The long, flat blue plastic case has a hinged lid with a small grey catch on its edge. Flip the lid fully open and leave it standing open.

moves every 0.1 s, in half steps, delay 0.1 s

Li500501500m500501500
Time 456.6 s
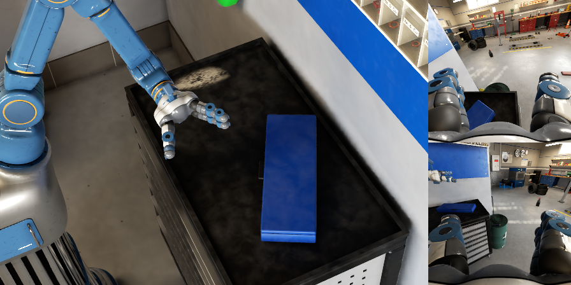C550 R334798435599509490490504401114t500428616i515570617m485570617e256724466 L461799508553516417415512449114t500572616i515429617m485429617e396722554

L506510508507500501500t500495500i500506500m500506500
L515528519517502502500t500488500i500512500m500512500
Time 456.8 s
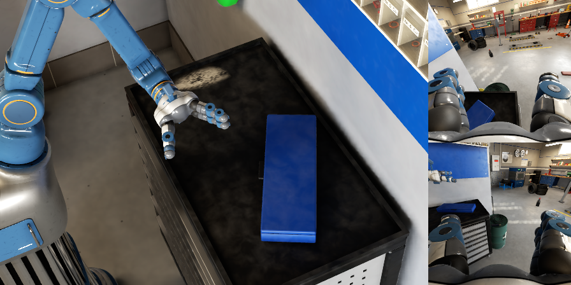C550 R334798435599509490490504401114t500428616i515570617m485570617e256724466 L462799508553517417415512449114t500572616i515430617m485430617e396722554

L522544527527502502500t500488500i500511500m500511500
L528554532531504503500t500489499i500511499m500511499
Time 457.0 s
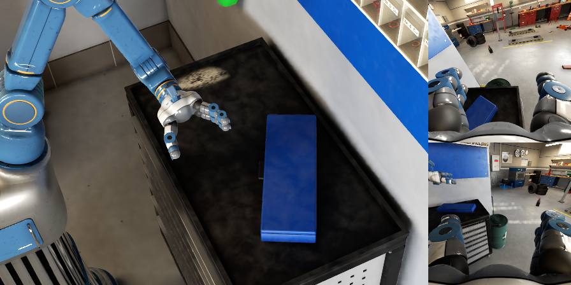C550 R333798434599509490490504401114t500428616i515570617m485570617e256724465 L464803510552524418414516451105t500565617i515438618m485438618e397723554

L529556533534504503500t500490499i500510499m500510499
L529556533536502505500t500498500i500502500m500502500
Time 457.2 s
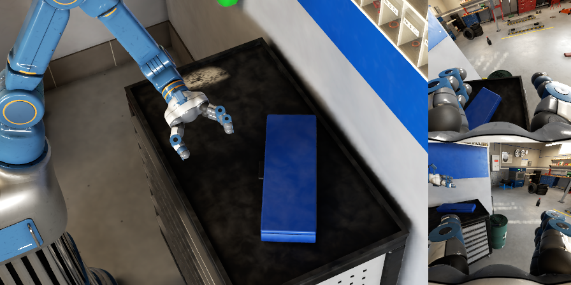C550 R334798435599509490490504401114t500428616i515570617m485570617e256724465 L467810514550535421413520454092t500559616i515443618m485444618e399724554

L528556535536502505500t500490501i500508501m500508501
L528556535534504503500t500496500i500503500m500503500
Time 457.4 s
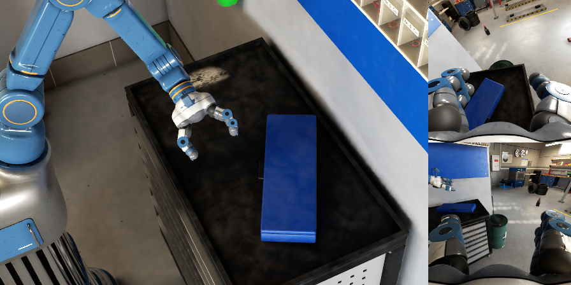C550 R334798435599509490490504401114t500428616i515570617m485570617e256724465 L470816517549546426413525458087t500556616i515446617m485446617e401725555

L529556533534504503500t500493500i500507500m500507500
L529556533534502503500t500500499i500501499m500501499
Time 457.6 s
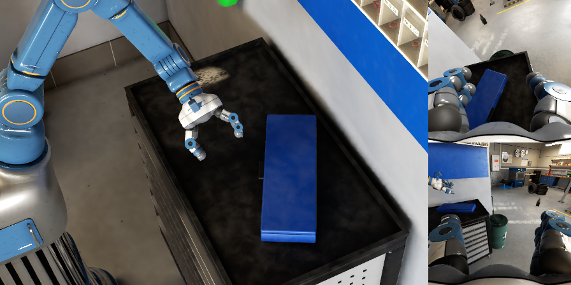C550 R334798434599509490490504401114t500428616i515570617m485570617e256724465 L473822521547556431412529463079t500551616i515449618m485449618e404727555

L528556532534502503500
L528556532536502505500i500498500m500498500
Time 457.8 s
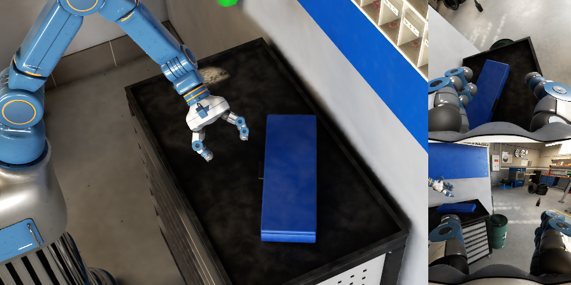C550 R334798435599509490490504401114t500428616i515570617m485570617e256724465 L477829525545565439411532468077t500550616i515451617m485451617e407729555

L529554533536502505500
L529554533534504503500
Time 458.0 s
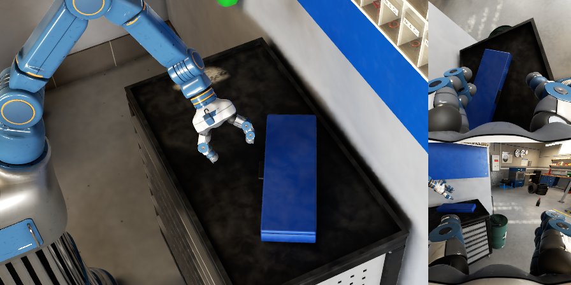C550 R334798434599509490490504401114t500428616i515570617m485570617e256724465 L480835529543574448410535474079t500552616i515450617m485450617e410732554

L528556532534504503500
L528556532534502503500
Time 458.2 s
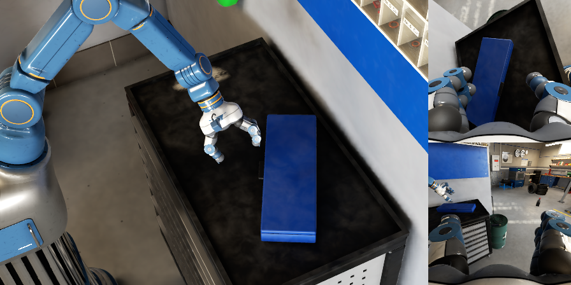C550 R334798435599509490490504401114t500428616i515570617m485570617e256724465 L483841532541580457409536480080t500552616i515449617m485449617e414735553

L528556532534502503500
L528558535536502505500
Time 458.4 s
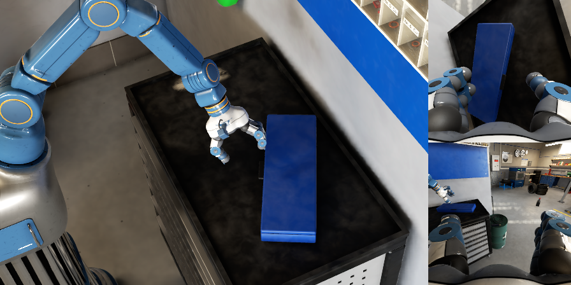C550 R334798435599509490490504401114t500428616i515570617m485570617e256724465 L486848536540586468408537486080t500552616i515449617m485449617e417738552

L529558533536504505500
L529556531534504503500
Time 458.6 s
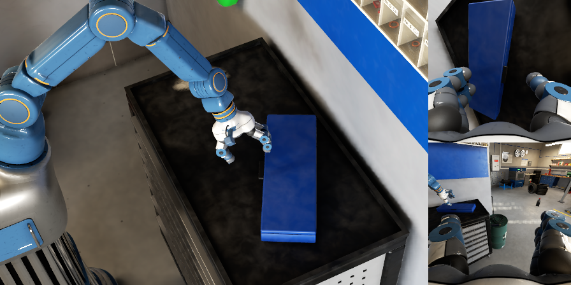C550 R334798435599509490490504401114t500428616i515570617m485570617e256724465 L490854540538590479407537492080t500552616i515449617m485449617e422742548

L523548528530502502500
L517538523526502501500
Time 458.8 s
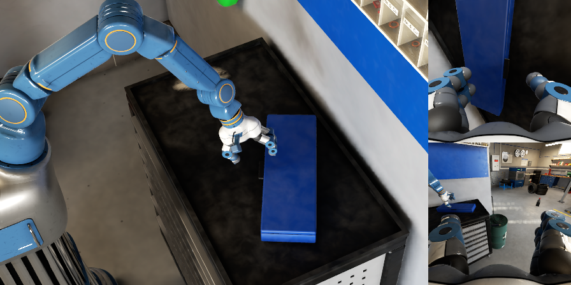C550 R334798434599509490490504401114t500428616i515570617m485570617e256724465 L493860543536593490407536499080t500552616i515449617m485449617e426747542

L511524515516500500500
L505508507506500500500
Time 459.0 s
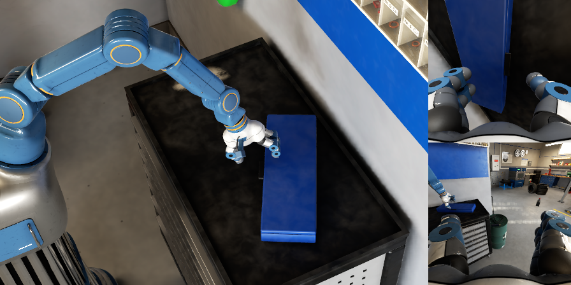C550 R334798434599509490490504401114t500428616i515570617m485570617e256724465 L495864545536593498407536502080t500552616i515449617m485449617e429751537

L500500503
hold
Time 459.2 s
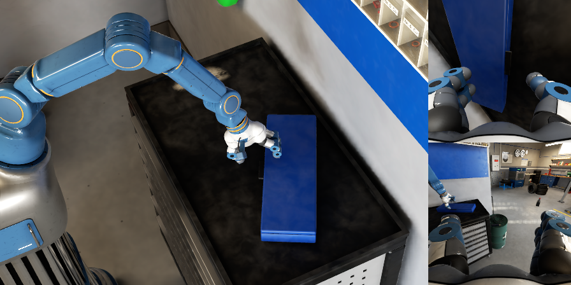C550 R334798434599509490490504401114t500428616i515570617m485570617e256724465 L495865546536593499407536503080t500552616i515449617m485449617e429753535

hold
L506512500501500498500
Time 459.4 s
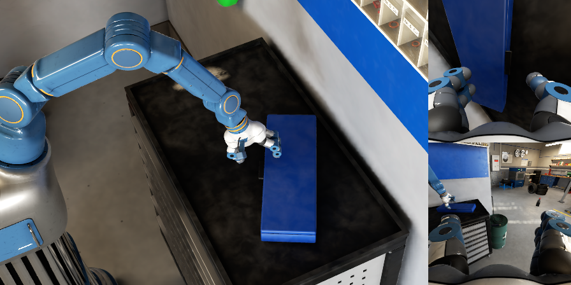C550 R334798435599509490490504401114t500428616i515570617m485570617e256724465 L495865546536593499407536503080t500552616i515449617m485449617e429753535

L514528502500500494500
L519540503499500492500
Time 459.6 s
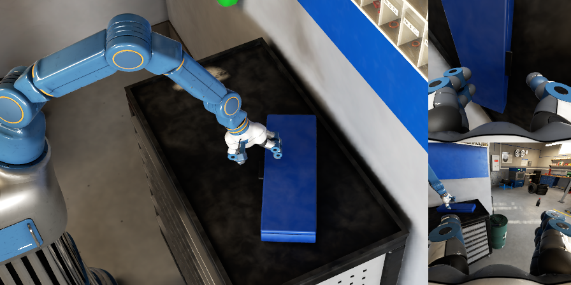C550 R333798434599509490490504401114t500428616i515570617m485570617e256724465 L496867545537593499407537503080t500552616i515449617m485449617e430754535

L521542503501500490500
L521544500499500492500
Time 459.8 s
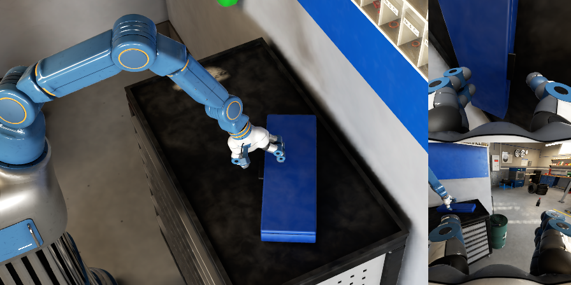C550 R334798434599509490490504401114t500428616i515570617m485570617e256724465 L498871546540592499408540503080t500552616i515449617m485449617e432757539

L518546500499500492500
L520540499499500492500
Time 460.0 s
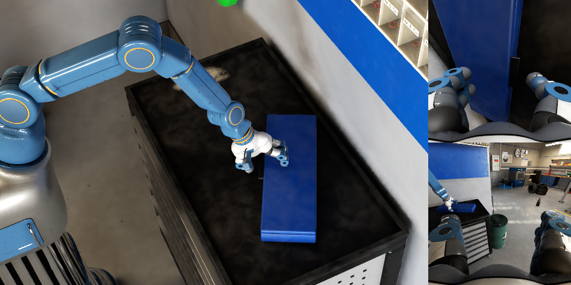C550 R334798435599509490490504401114t500428616i515570617m485570617e256724465 L501876546543590499410543503080t500552616i515449617m485449617e434762543

L520528499499500492500
L517516499
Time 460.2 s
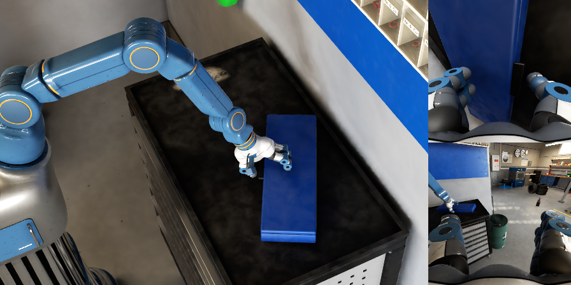C550 R334798434599509490490504401114t500428616i515570617m485570617e256724465 L503881546546589499411546503080t500552616i515449617m485449617e436766547

L517506499
L513494498
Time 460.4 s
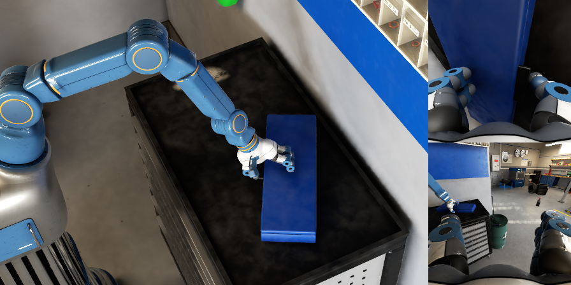C550 R334798435599509490490504401114t500428616i515570617m485570617e256724465 L505882546547588499412547503080t500552616i515449617m485449617e436769549

L507482498
L503472500
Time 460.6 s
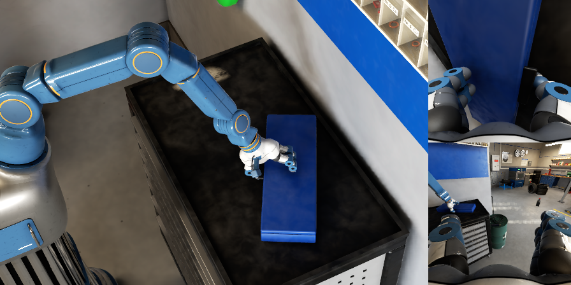C550 R334798434599509490490504401114t500428616i515570617m485570617e256724465 L506881545547588499412547503080t500552616i515449617m485449617e437770547

L503464500
L506456500
